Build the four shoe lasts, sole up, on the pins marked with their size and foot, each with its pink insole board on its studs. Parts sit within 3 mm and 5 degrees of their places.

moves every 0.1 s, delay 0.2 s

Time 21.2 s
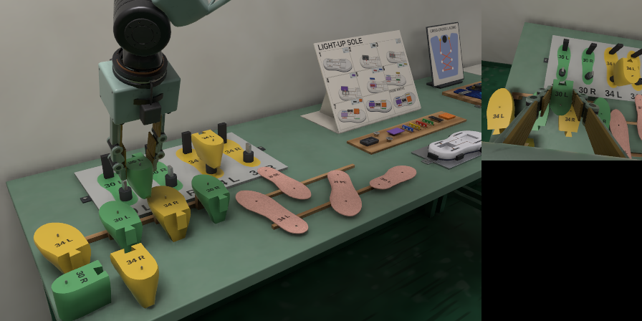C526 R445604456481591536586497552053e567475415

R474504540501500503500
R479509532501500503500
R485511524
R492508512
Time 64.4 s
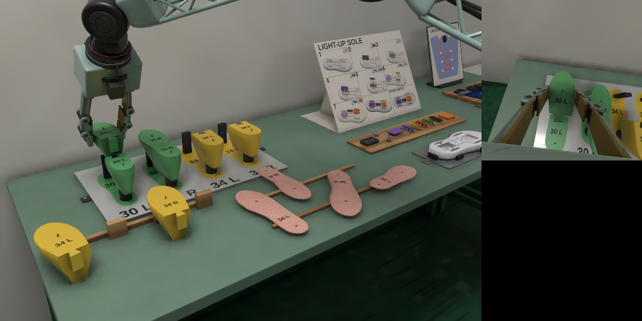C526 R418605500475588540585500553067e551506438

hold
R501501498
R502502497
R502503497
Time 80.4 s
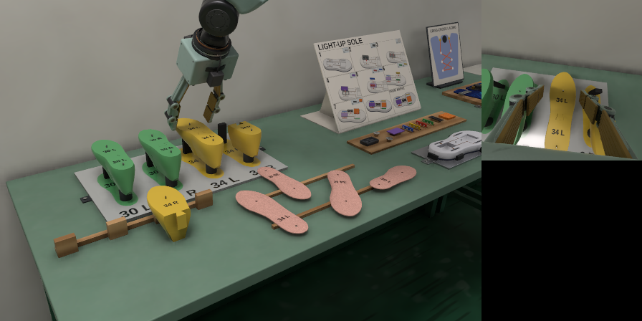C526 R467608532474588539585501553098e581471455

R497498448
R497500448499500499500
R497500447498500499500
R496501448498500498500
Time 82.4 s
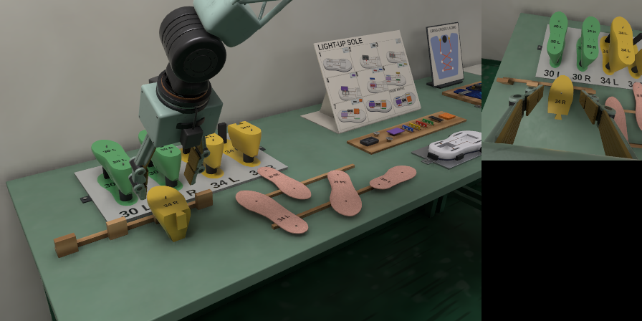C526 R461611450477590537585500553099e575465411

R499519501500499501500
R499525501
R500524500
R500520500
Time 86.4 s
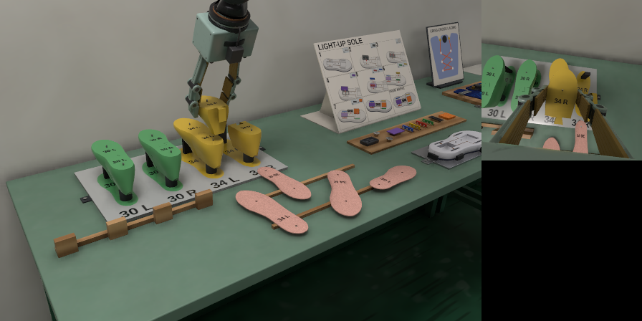C526 R481594522479592534585500553076e593458450

R515503547502500502500
R513515537502500501500
R510523526
R507528513
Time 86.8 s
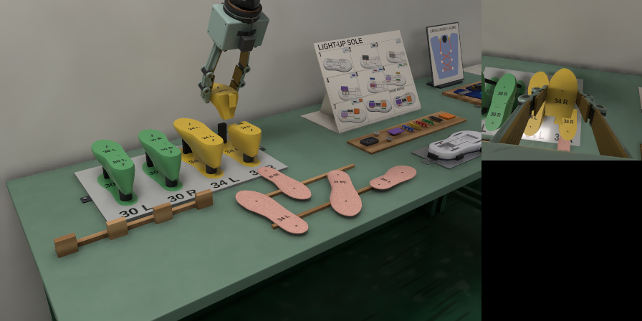C526 R488593544477591534585502553076e597460461

R505527503
R502516498
R501504498501500500500
hold
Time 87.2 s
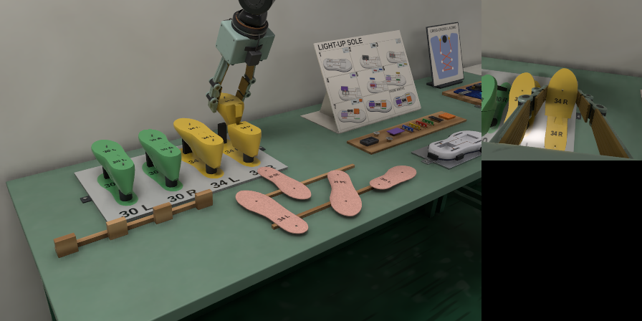C526 R491603551476590535585502553076e595464467

hold
hold
R501501498
R502502497
R501503497
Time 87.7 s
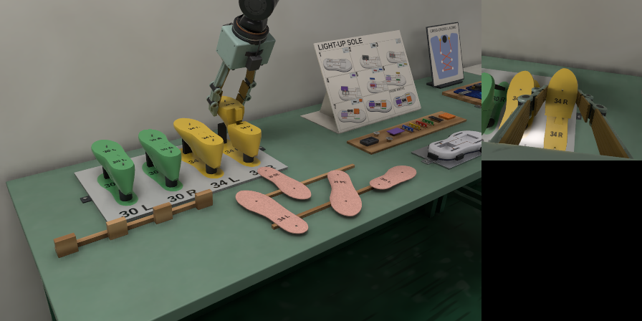C526 R492605551476590537585501553076e595464466

R501504499
R500505500
R500505500
R500504499
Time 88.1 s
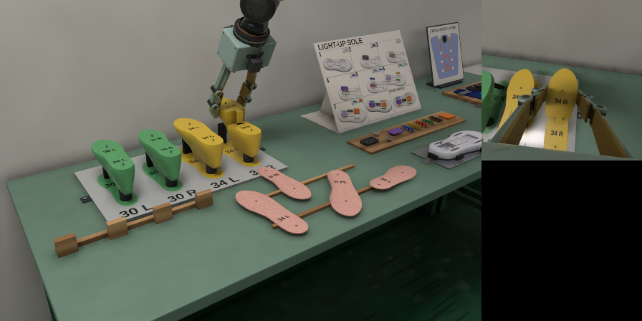C526 R492607550476590537585501553076e595464466

R500505499
R501505500
R501505500
R501505499
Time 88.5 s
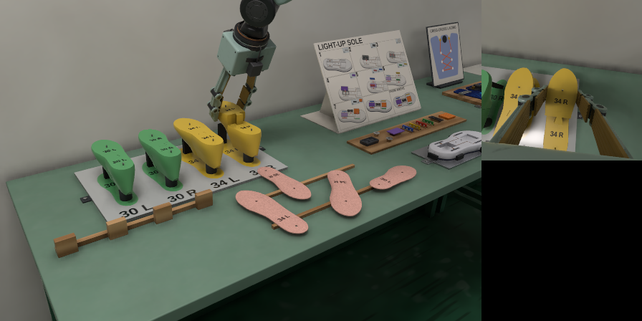C526 R492609550476590537585501553076e594465467

R500505499
R500505500
R500504500
R500504500
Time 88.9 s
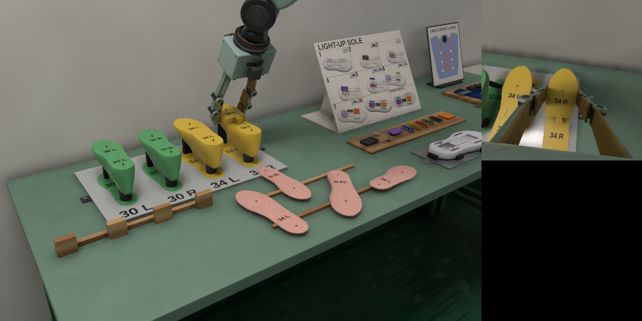C526 R492612550476590537585501553076e593466467

R500504499
R500505500
R500505500
R500505500
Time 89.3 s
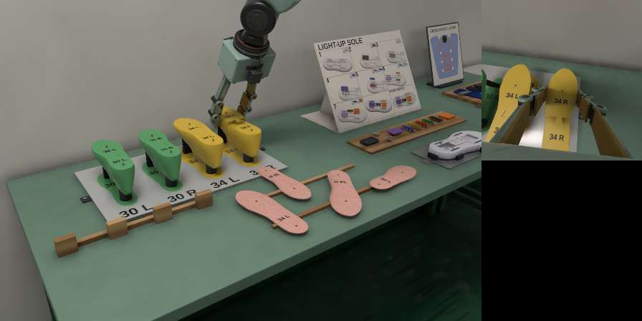C526 R492614550476590537585501553076e592467468

R501504499
hold
R500502500
hold
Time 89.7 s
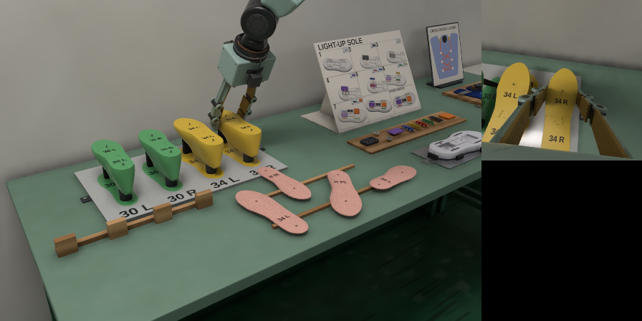C526 R492616550476590537585501553076e591468468

hold
R500500500
hold
hold
hold
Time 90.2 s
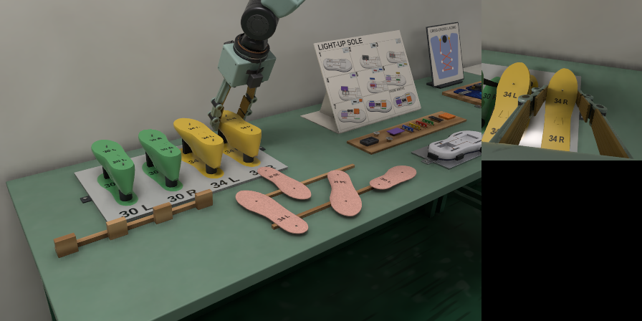C526 R492616550476590537585501553076e591468468

R500499500
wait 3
R500500500500500500517
hold
hold
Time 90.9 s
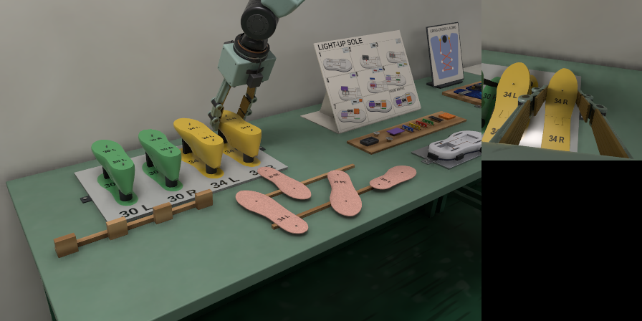C526 R492616550476590537585501553076e592468468

hold
hold
hold
R501486498501497498500
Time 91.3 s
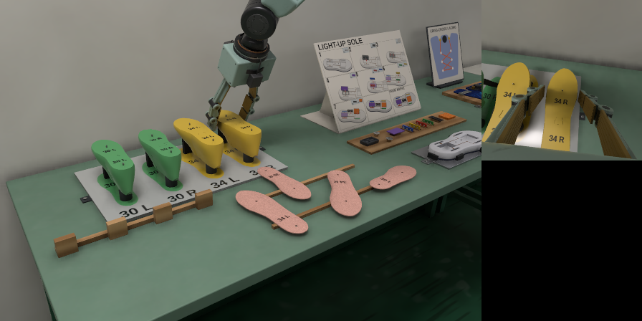C526 R492616550476590537585501553093e592468468

R503472496501493496472
R506467491502484491500
R509476487502476486500
R511486484502471483500
R512489483502469484500
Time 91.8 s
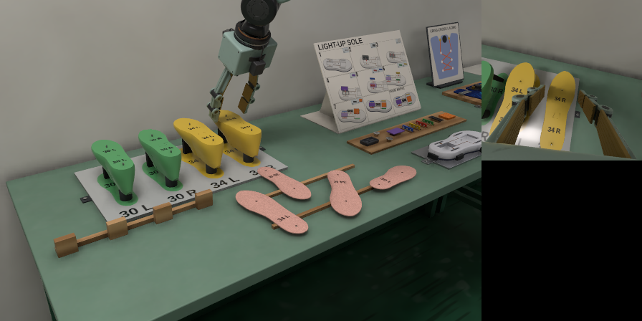C526 R494607548477591536578495563087e595463465

R511495484501468484500
R512498484500469485500
R511499484499469485500
R512500483498468486500
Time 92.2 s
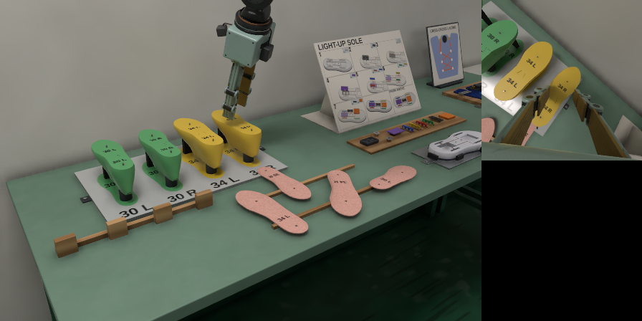C526 R498602541484594530540478589065e597460462

R511501483497468487500
R512502484497468487500
R511502483496468488500
R511503483496468489500
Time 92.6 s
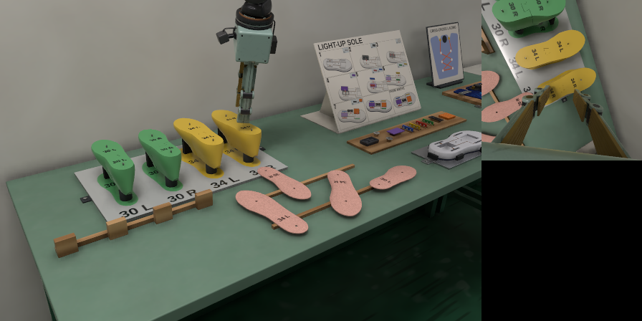C526 R503602534491597523490476597065e598459461

R511503484495468490500
R511503483494467490500
R511503484493467491500
R511503483493467492500
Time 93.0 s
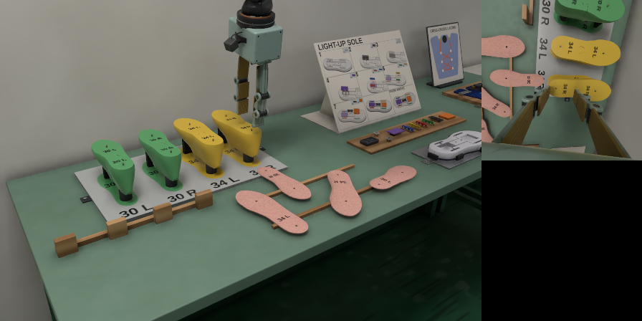C526 R508603526497599515444486581065e597459461

R511503484492467493500
R511504484491467493500
R511505484491467494500
R510507484490468495500
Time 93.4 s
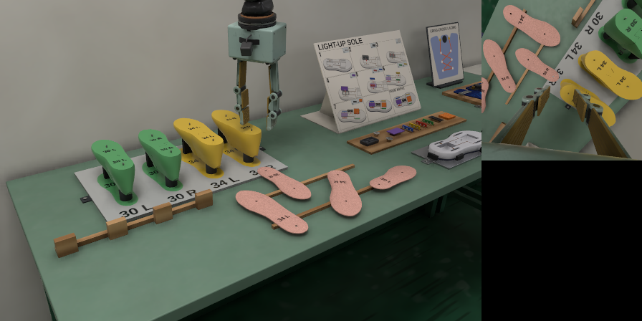C526 R512604519503600506411500545065e597460461

R511508484489468496500
R511511484488468497500
R511513483488467498500
R511517484488468499500
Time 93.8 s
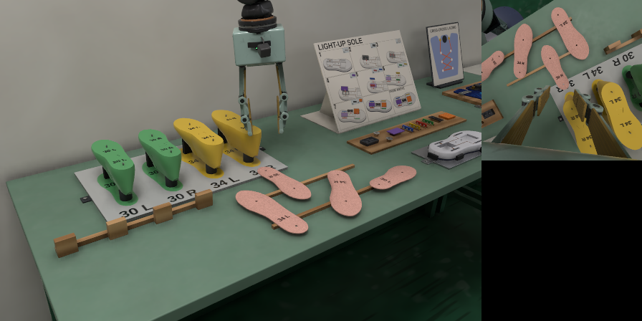C526 R517606512510599496401510497065e595462463

R510525486488472500500
R508532489490477500500
R504534494494486500500
R502530497497495500500
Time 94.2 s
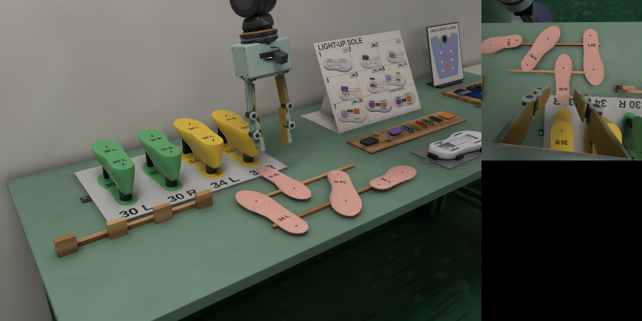C526 R521612506515598487411508456065e592466466

R501518500
R500506500
hold
R500500500
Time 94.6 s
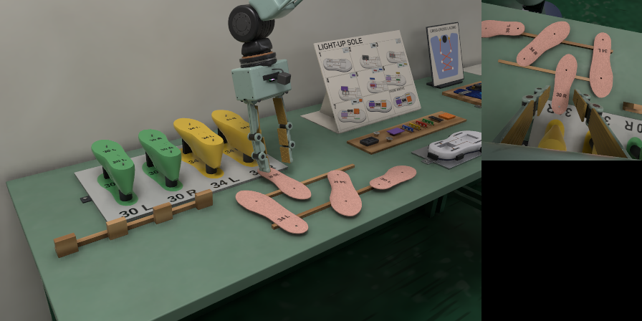C526 R522625504518597482420504441065e587473469

R501502500500500501500
R501509501499500502500
R502516501498501503500
R501519501
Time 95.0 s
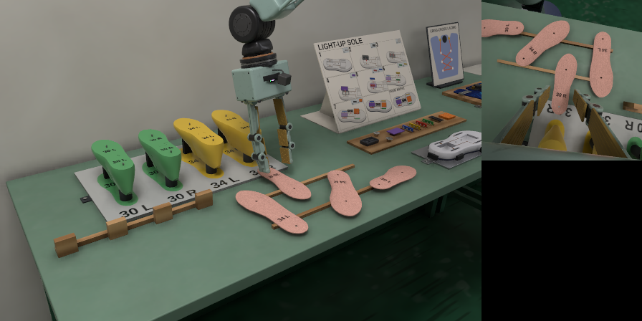C526 R522626504517597481419503441065e587473469

R500514500
R500507500
R500502500
hold
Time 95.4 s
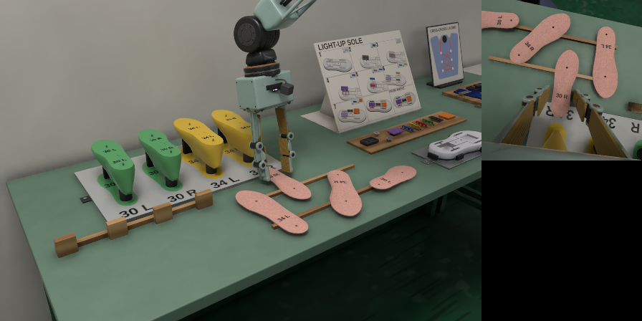C526 R523632504515597479419500442065e587475472

R500500500500500500477
hold
R500500500
hold
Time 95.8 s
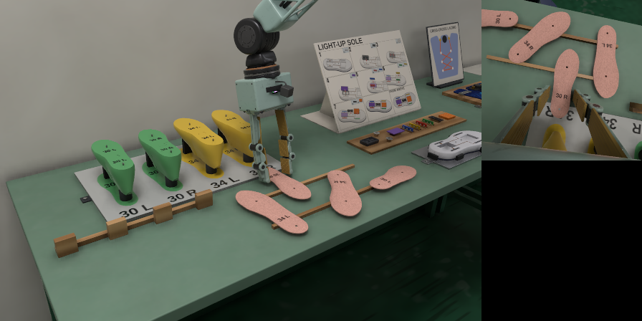C526 R523633504515597480419500442064e586476472

hold
hold
R500485500500500500491
R500468500
R500452500
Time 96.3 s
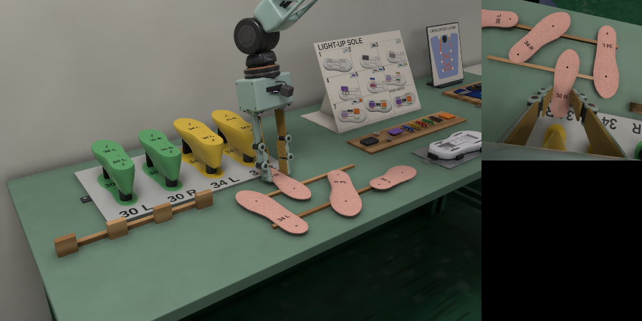C526 R523633504515597479419500442049e586476472

R499448500
R496446499501505498500
R490450499503512497500
R483463498506521496500
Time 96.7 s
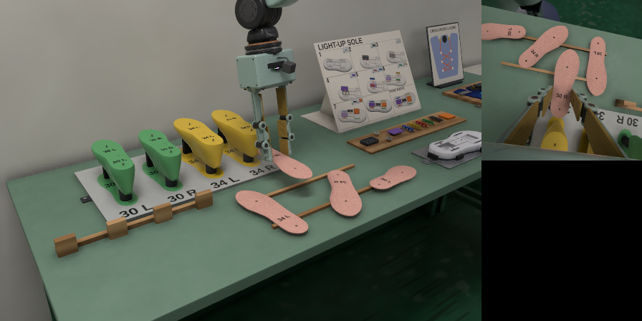C526 R523616504514597480419500442049e593467468

R477475498508528496500
R474486498509532497500
R473491498509533498500
R473495498509532499500
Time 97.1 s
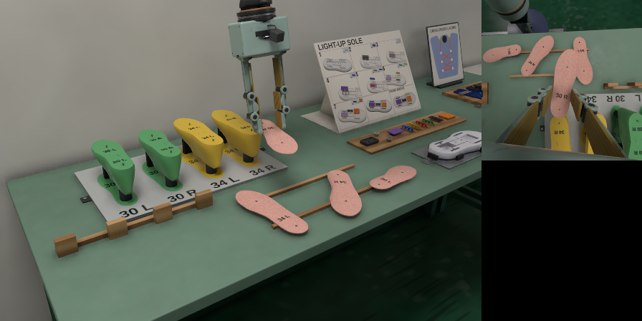C526 R516599503513598485406507467049e595462462

R474497499509532500500
R474499498508533502500
R474499498508533502500
R474500498507533503500
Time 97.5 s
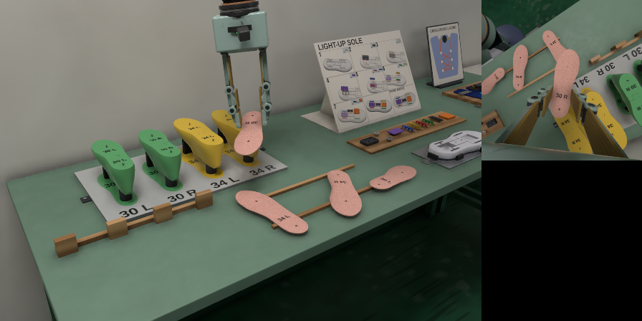C526 R505596503511599492402512516049e591464459

R474500498507532503500
R474500498507532504500
R474500498506533504500
R474500498505533505500
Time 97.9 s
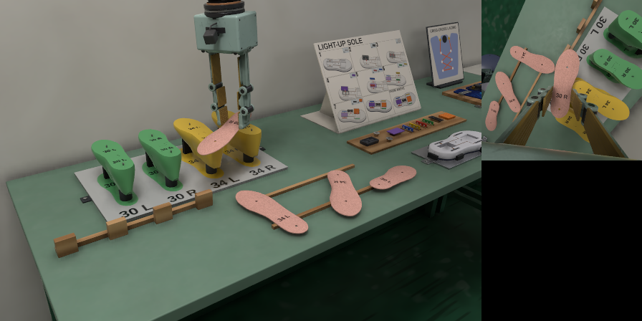C526 R494596502506600498421506561049e587466455

R474500498505533505500
R474500498505533506500
R474501498504533507500
R475500498504533507500
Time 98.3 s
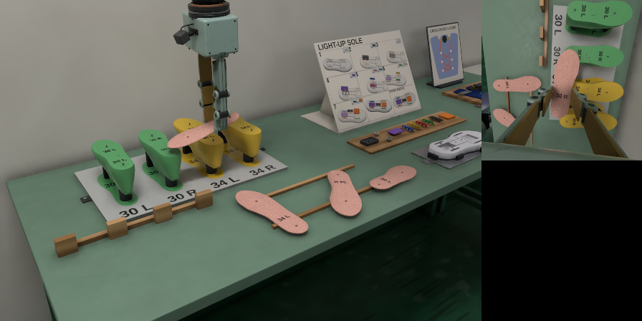C526 R483596502502600504459497591049e582469453

R475500498503532508500
R475501498503532508500
R474502498502533509500
R474504498501533509500
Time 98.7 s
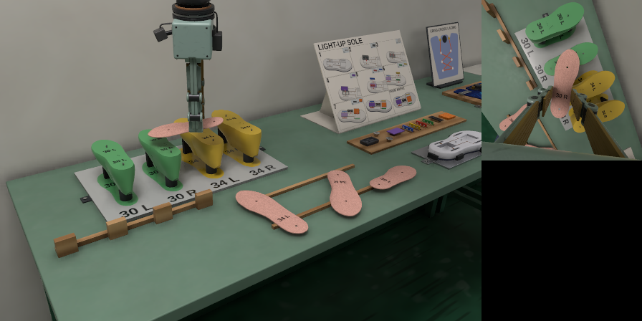C526 R472596501497599510507490599049e578472450

R474505499501532510500
R475508498501532510500
R476513498501530510500
R480518498500524509500
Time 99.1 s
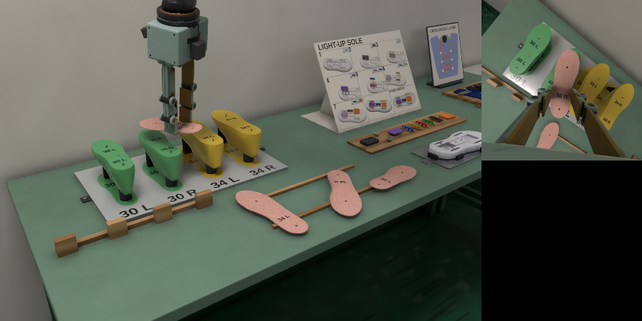C526 R461597501492598515554492584049e573477448

R487520499500516507500
R494513500500508504500
R499505500
hold
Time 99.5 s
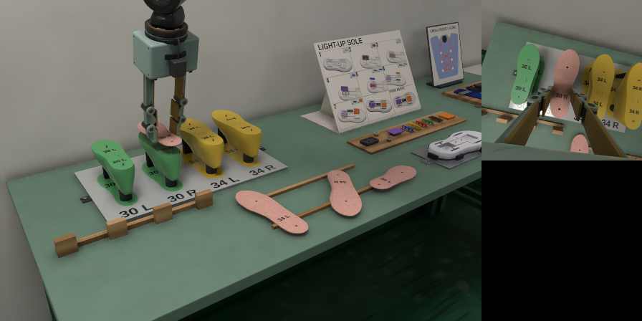C526 R453604500487597520581499559049e569482447

hold
hold
R500502500
R499504501
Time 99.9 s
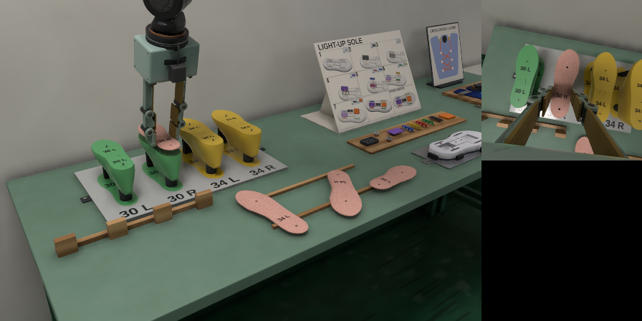C526 R453605500486597520582500557049e569482446

R499505501
R500505500
R500504500
R500504500
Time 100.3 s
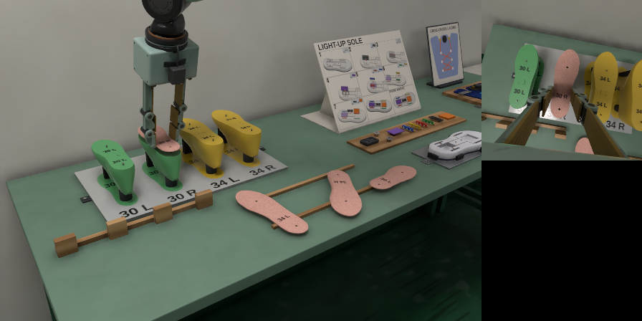C526 R452606500486597520582500557049e568483447

R500505500
R501505500
hold
R500500500
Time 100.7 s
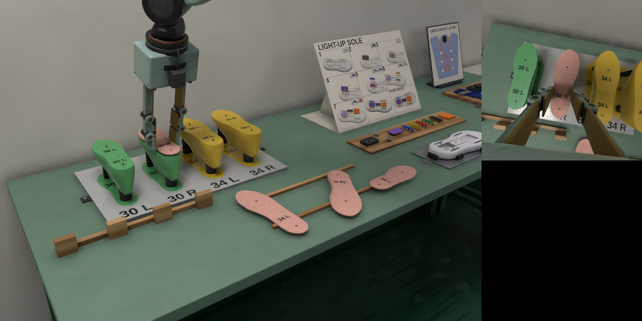C526 R452608500486597520582500557049e568483447

hold
hold
hold
hold
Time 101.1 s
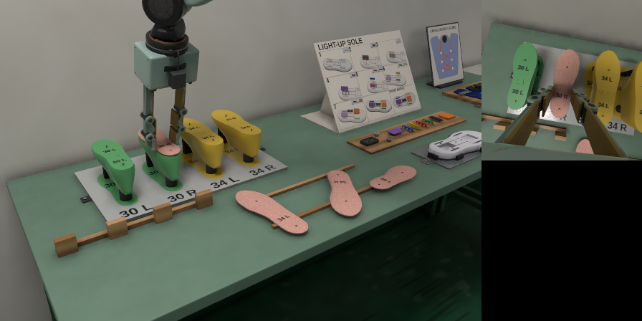C526 R452609500486597520582500557049e568483447

hold
R500500500499500500515
hold
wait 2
R500500500
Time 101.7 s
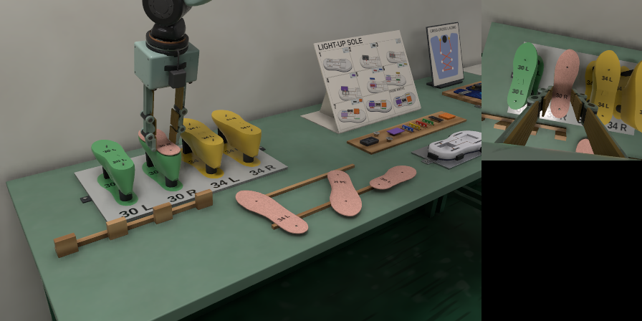C526 R452609500486597519582500557049e568483447

hold
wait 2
R506490497502501499506
R513482492503501499500
R525483484506502499500
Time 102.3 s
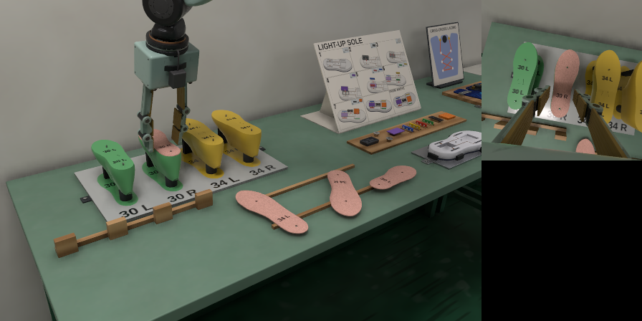C526 R453609500486597519582500557065e568483447

R536494479508503498500
R543504473509503498500
R545508473509502498500
R544514473507501498500
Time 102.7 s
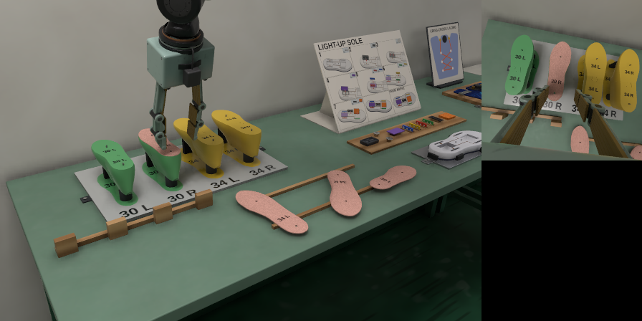C526 R462604494488596527583495555071e574472440

R544514473506501499500
R545514473505500500500
R545514473504499500500
R544515474502499500500
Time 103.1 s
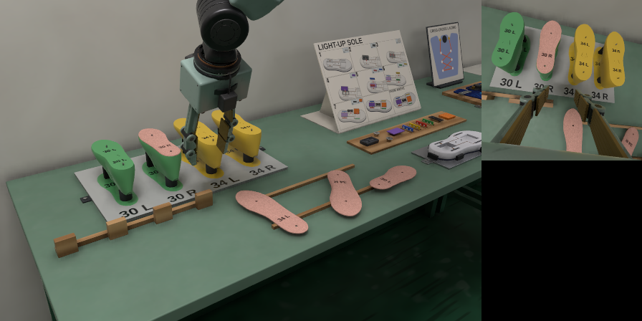C526 R480608483488592538584490553071e583460429

R544515474500499501500
R544514473499498501500
R543514474497498501500
R541516476496499501500
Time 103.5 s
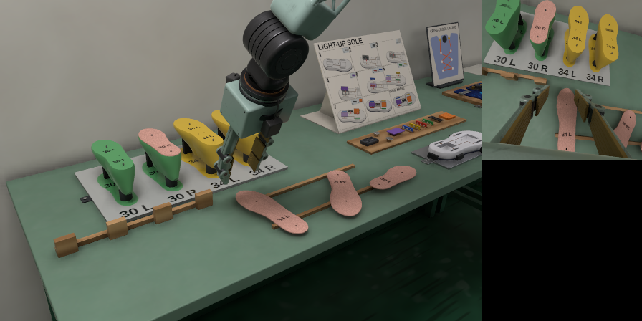C526 R501615470482589542583491555071e591452421

R539517478495499500500
R531519482495499500500
R522518488496500499500
R512513494
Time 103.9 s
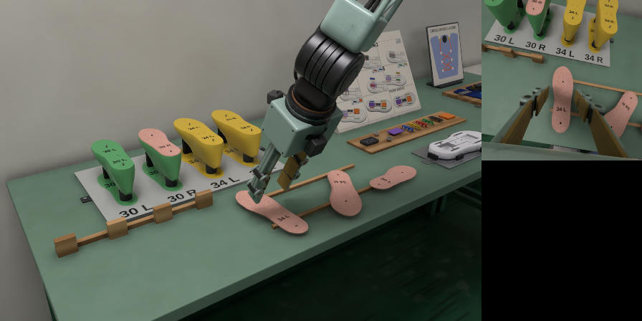C526 R516621460478590538582496557071e598446418

R504505498
hold
hold
hold
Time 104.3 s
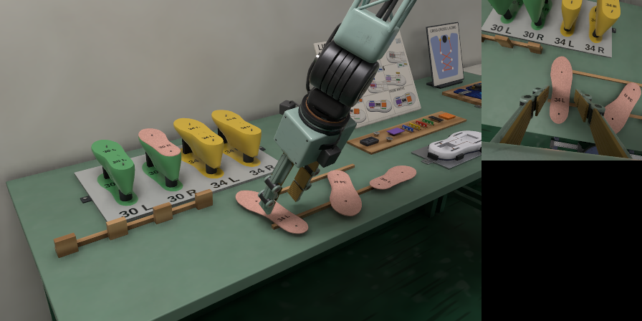C526 R522625456478591536582497557071e598446417

hold
R499500501
hold
hold
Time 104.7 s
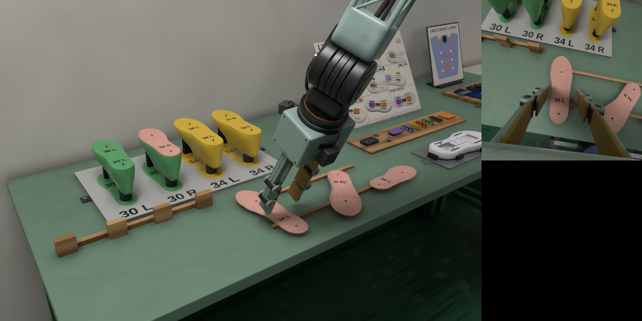C526 R522625457479591535582497557071e598446418

hold
R501508500499500502500
R501516500498500503500
R501519500
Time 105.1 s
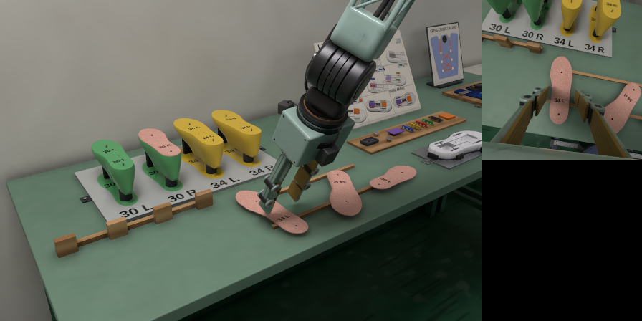C526 R522626457479591535582497557071e598446418

R501516499
R500509499
R500503500
hold
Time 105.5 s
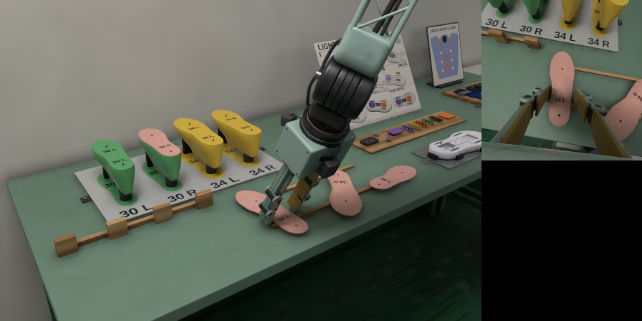C526 R522633457477591534582500557071e594449420

R500500500499500500477
hold
hold
hold
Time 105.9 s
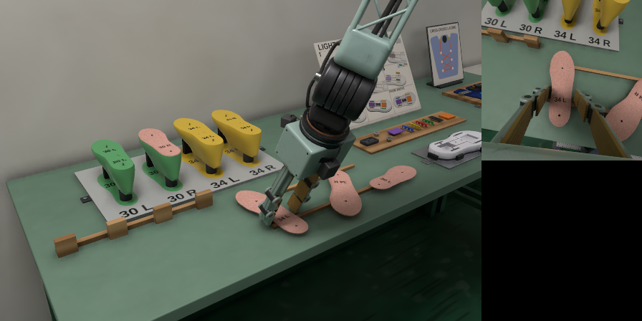C526 R522633457476591533582500557070e593450420

hold
hold
hold
R500500500500500500490
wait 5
R501484500501500500500
R500467501
R497454506501500499500
R489454514501501499500
